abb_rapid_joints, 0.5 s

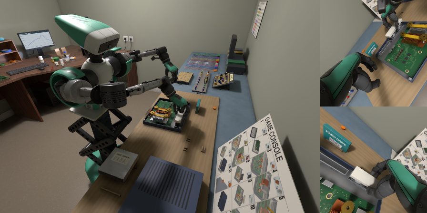R joints 111 14 -105 94 61 -73 88, 547 58 83, 1 -1 -100, 100 0 1, 34, tips 15 22 124, 24 72 125, 6 72 125, -10 42 56, -22 42 51. L joints 145 105 -119 133 88 -71 7, 406 317 162, 1 0 -100, -91 41 0, 28, tips 15 -25 124, 24 -68 125, 6 -68 125, -10 -40 66, -21 -39 60. Torso joints 205. Base. Camera 698 -702 644, -29 78 -55, 94 34 -1
T_ROB_R: MoveAbsJ [110.7,13.8,-105.1,94.5,60.9,-72.9,88.2], vmax, fine, tool0;
T_ROB_R: g_MoveTo 34.2;
T_ROB_R: Set_thumb [15.1,22.4,124.3];
T_ROB_R: Set_index [23.5,71.6,125.3];
T_ROB_R: Set_middle [6.1,71.5,125.2];
T_ROB_R: Set_ring [-9.7,42.0,56.2];
T_ROB_R: Set_little [-21.8,41.5,51.4];
T_ROB_L: MoveAbsJ [144.7,104.7,-119.1,132.9,87.6,-70.9,7.0], vmax, fine, tool0;
T_ROB_L: g_MoveTo 28.3;
T_ROB_L: Set_thumb [15.4,-25.1,124.1];
T_ROB_L: Set_index [23.5,-68.4,125.4];
T_ROB_L: Set_middle [6.4,-68.4,125.3];
T_ROB_L: Set_ring [-9.7,-39.9,66.3];
T_ROB_L: Set_little [-21.3,-39.0,59.8];
Set_torso [205.0];
Set_base [0.0,0.0,0.0];

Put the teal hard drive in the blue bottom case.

T_ROB_R: MoveAbsJ [113.4,19.4,-103.4,100.3,62.7,-74.0,85.7], vmax, fine, tool0;
T_ROB_R: g_MoveTo 42.0;
T_ROB_R: Set_thumb [15.1,17.8,124.3];
T_ROB_R: Set_index [23.5,75.1,125.3];
T_ROB_R: Set_middle [6.1,75.0,125.2];
T_ROB_R: Set_ring [-9.6,40.0,64.2];
T_ROB_R: Set_little [-20.9,38.9,55.6];
T_ROB_L: MoveAbsJ [138.7,84.3,-123.1,123.6,79.3,-58.7,27.4], vmax, fine, tool0;
T_ROB_L: g_MoveTo 29.5;
T_ROB_L: Set_thumb [15.5,-24.5,124.1];
T_ROB_L: Set_index [23.6,-68.9,125.4];
T_ROB_L: Set_middle [6.4,-68.6,125.5];
T_ROB_L: Set_ring [-10.2,-40.0,66.2];
T_ROB_L: Set_little [-21.3,-39.2,59.1];
Set_base [-0.1,0.0,0.0];
